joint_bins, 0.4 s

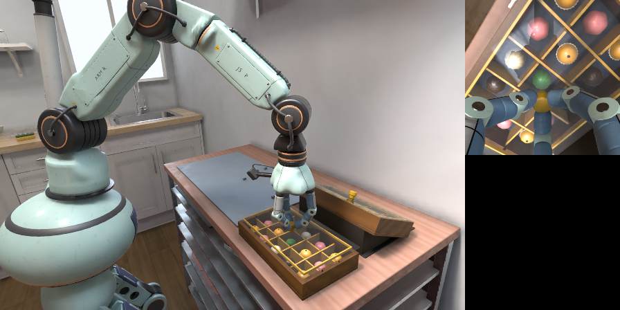R joints 45 39 90 7 46 -58, 373 -395 76, -1 0 -100, 99 15 -1, 11, tips 0 -14 146, 12 7 146, -11 7 146. Torso joints 279. Base. Camera 28 -789 425, 44 84 -32, 87 -48 -8

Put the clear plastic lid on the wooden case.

127 130 128 126 126 130 20 128 128 128 128 128 128 128 128 128 128 128 128 128
